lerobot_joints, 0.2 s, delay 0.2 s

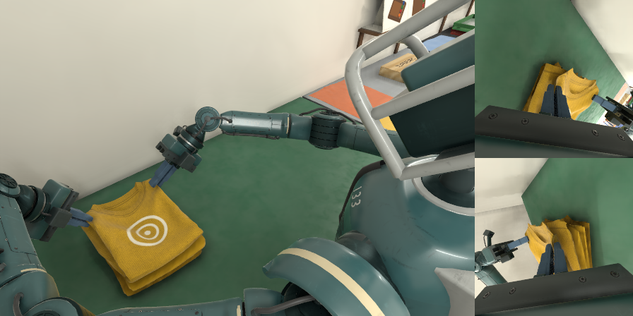R joints 78 -3 -72 51 -78 55 46, 573 185 92, 7 79 -61, -5 -61 -79, 4. L joints 82 55 -73 58 112 -86 -162, 572 368 88, 14 -54 -83, 21 -80 55, 3. Torso joints 258. Base. Camera -24 410 638, 61 -50 -62, -65 -76 -1
{"right_j1.pos": 77.9, "right_j2.pos": -2.5, "right_j3.pos": -72.0, "right_j4.pos": 50.8, "right_j5.pos": -77.7, "right_j6.pos": 54.7, "right_j7.pos": 45.7, "right_grip.pos": 3, "left_j1.pos": 81.8, "left_j2.pos": 54.6, "left_j3.pos": -72.6, "left_j4.pos": 58.0, "left_j5.pos": 112.5, "left_j6.pos": -86.4, "left_j7.pos": -162.3, "left_grip.pos": 3, "t1.pos": 257.5, "forward.pos": 0.0, "left.pos": 0.0, "turn_left.pos": 0.0}

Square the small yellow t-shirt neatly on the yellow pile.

{"right_j1.pos": 78.2, "right_j2.pos": -4.5, "right_j3.pos": -71.5, "right_j4.pos": 46.3, "right_j5.pos": -76.8, "right_j6.pos": 55.5, "right_j7.pos": 43.2, "right_grip.pos": 1, "left_j1.pos": 81.2, "left_j2.pos": 53.1, "left_j3.pos": -71.6, "left_j4.pos": 53.8, "left_j5.pos": 113.6, "left_j6.pos": -86.4, "left_j7.pos": -164.5, "left_grip.pos": 1, "t1.pos": 257.6, "forward.pos": 0.0, "left.pos": 0.0, "turn_left.pos": 0.0}
